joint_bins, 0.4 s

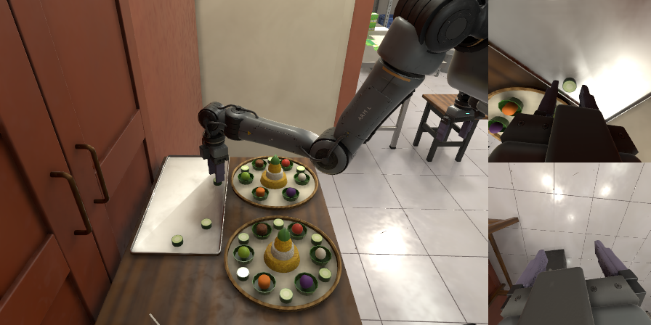R joints 0 0 16 100 -1 -100 -14, 418 -348 851, 0 0 -100, 0 -100 0, 94. L joints 12 12 42 78 10 -96 53, 386 594 848, 0 0 -100, 96 27 0, 43. Torso joints 525. Base. Camera -469 709 1462, 81 -20 -55, -24 -97 0

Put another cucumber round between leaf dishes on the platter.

128 128 128 128 128 128 128 255 130 127 130 116 128 140 127 115 128 128 128 128
